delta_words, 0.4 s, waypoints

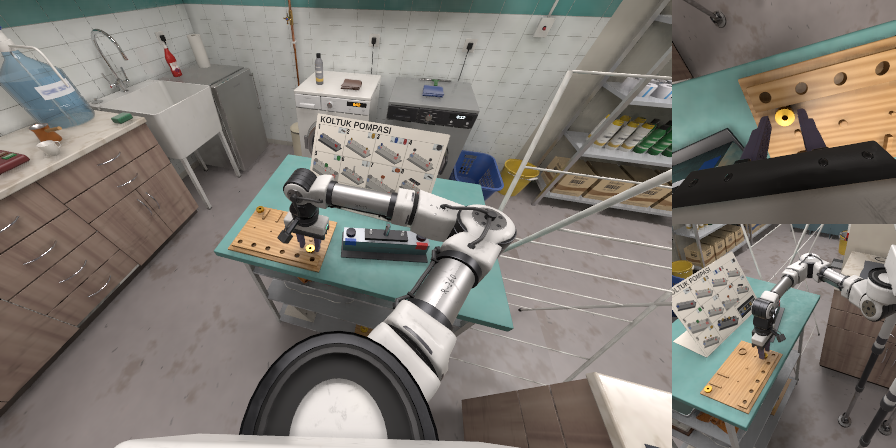R -78 546 395, 0 100 0, -96 0 29, 38. Camera 1462, 0 75 66, 100 0 0

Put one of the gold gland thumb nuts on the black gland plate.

R down 11 tipaway 0
